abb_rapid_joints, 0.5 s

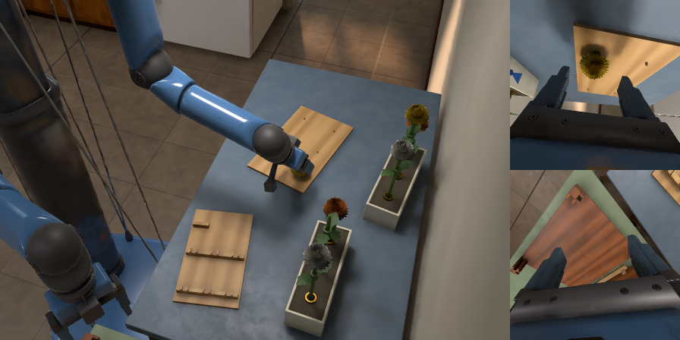R joints 0 0 112 0 -108 11, 441 -216 210, 7 0 -100, 20 98 1, 94. L joints 12 -1 83 -35 -80 91, 396 410 80, -6 57 -82, -99 -11 0, 74. Torso joints 845. Base. Camera 905 -324 1048, -44 50 -75, 75 66 0
T_ROB_R: MoveAbsJ [0.1,0.0,112.3,0.0,-108.3,11.4], vmax, fine, tool0;
T_ROB_R: g_MoveTo 94.0;
T_ROB_L: MoveAbsJ [11.5,-1.4,83.0,-35.5,-80.2,90.8], vmax, fine, tool0;
T_ROB_L: g_MoveTo 73.9;
Set_torso [845.0];
Set_base [0.0,0.0,0.0];

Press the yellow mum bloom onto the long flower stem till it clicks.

T_ROB_R: MoveAbsJ [0.0,0.1,112.2,0.0,-108.3,11.4], vmax, fine, tool0;
T_ROB_L: MoveAbsJ [13.1,-0.4,79.3,-35.7,-77.1,91.1], vmax, fine, tool0;
Set_base [0.1,-0.1,0.0];
